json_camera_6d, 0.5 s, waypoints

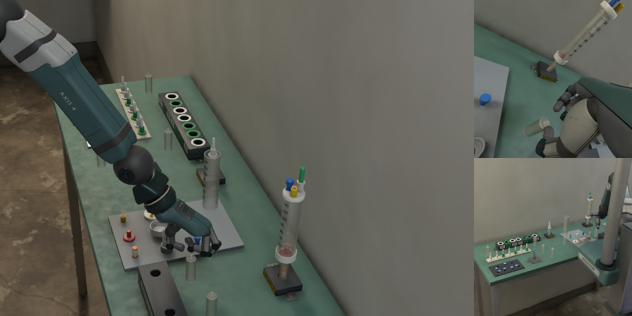R -93 197 1330, -6 83 56, 97 19 -17, 18, tips 17 24 106, 17 70 108, 6 44 74. Base. Camera 980, 6 -83 -56
{"arm": {"position": [-0.093, 0.197, 1.330], "rotation": [0.247, -0.529, 0.812, 0.967, 0.186, -0.173], "gripper": 0.018, "thumb": [0.017, 0.024, 0.106], "index": [0.017, 0.070, 0.108], "middle": [0.006, 0.044, 0.074]}, "base": [0.000, 0.000, 0.000]}

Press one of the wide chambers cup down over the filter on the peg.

{"arm": {"position": [-0.094, 0.212, 1.339], "rotation": [0.247, -0.530, 0.812, 0.967, 0.185, -0.173], "gripper": 0.018, "thumb": [0.017, 0.024, 0.106], "index": [0.017, 0.070, 0.108], "middle": [0.006, 0.044, 0.074]}, "base": [0.000, 0.000, 0.000]}
